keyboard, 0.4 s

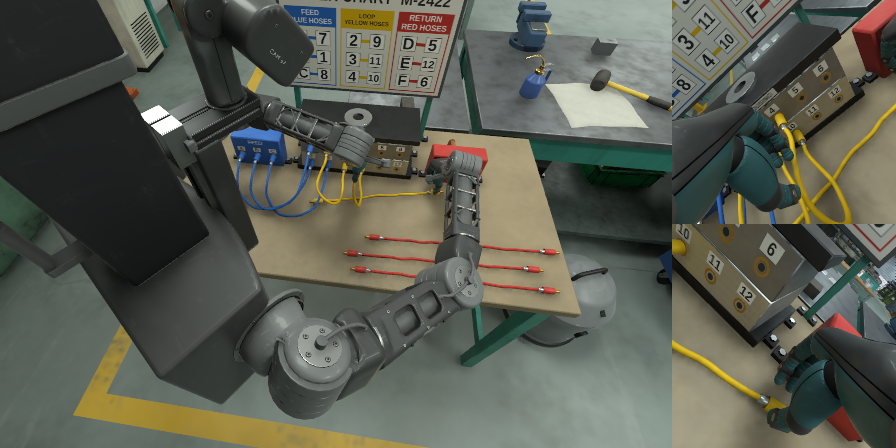R 315 789 711, 6 100 3, -6 -2 100, 28, tips 15 25 125, 24 68 125, 6 68 125, -10 41 66. L 57 688 670, -7 100 4, -18 2 -98, 28, tips 15 -25 124, 24 -68 125, 7 -68 125, -10 -40 66. Base. Camera 1652, 0 82 58, 100 0 0

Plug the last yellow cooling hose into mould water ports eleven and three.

R> f29 s2 L> x1
